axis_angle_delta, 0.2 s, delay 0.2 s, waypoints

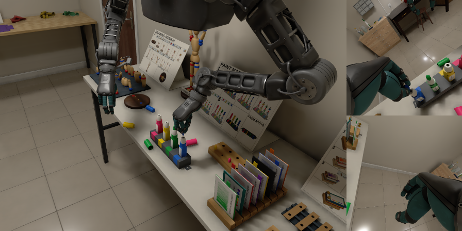R 241 -141 1023, 0 0 -100, 71 70 0, 40, tips 15 19 125, 23 74 125, 6 75 125, -10 40 66. L 79 112 972, -9 2 -100, -97 22 9, 0, tips 15 -39 123, 25 -57 126, 6 -48 123, -10 -43 56. Base. Camera 683 706 1585, -57 -62 -54, -74 67 1

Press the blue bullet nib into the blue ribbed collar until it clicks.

right position: 0.0 0.1 0.0; rotation: 0.99 -0.06 -0.10 0.5; gripper: 4.1; thumb: 0.0 0.0 0.0; index: 0.0 0.0 0.0; ring: 0.0 0.0 0.0
left position: 0.0 0.2 -0.5; rotation: -0.75 -0.61 0.26 0.1; thumb: 0.1 -0.7 -0.3; index: -0.3 1.0 -0.4; middle: 0.0 0.1 -0.1; ring: 0.0 0.0 0.0
base: 0.0 0.0 0.0
